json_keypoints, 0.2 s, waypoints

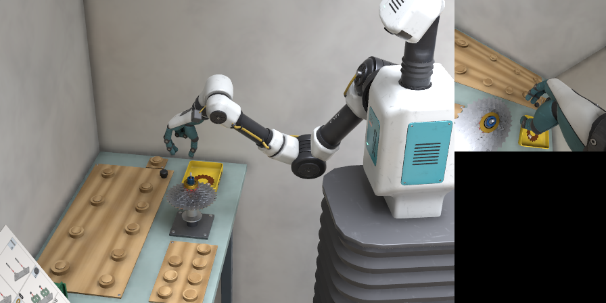R 497 -365 206, 0 0 -100, 90 -44 0, 37, tips 15 20 124, 24 72 126, 6 72 125, -10 40 66, -21 39 59. Base. Camera 495 1291 1208, -6 -85 -52, -100 7 0
{"arm": {"points": [496.7, -365.0, 326.0, 471.2, -352.2, 206.1, 521.9, -377.1, 205.9], "thumb": [15.1, 20.3, 124.3], "index": [24.0, 71.7, 125.5], "middle": [6.2, 71.9, 125.5], "ring": [-9.8, 40.5, 66.1], "little": [-21.5, 39.3, 59.2]}, "base": [0.0, 0.0, 0.000]}

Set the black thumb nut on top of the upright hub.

{"arm": {"points": [512.5, -416.7, 308.0, 490.3, -405.4, 187.9, 535.2, -427.5, 188.0], "thumb": [15.1, 22.3, 124.3], "index": [24.0, 70.7, 125.5], "middle": [6.2, 70.9, 125.5], "ring": [-9.8, 39.5, 66.1], "little": [-21.3, 39.3, 59.3]}}
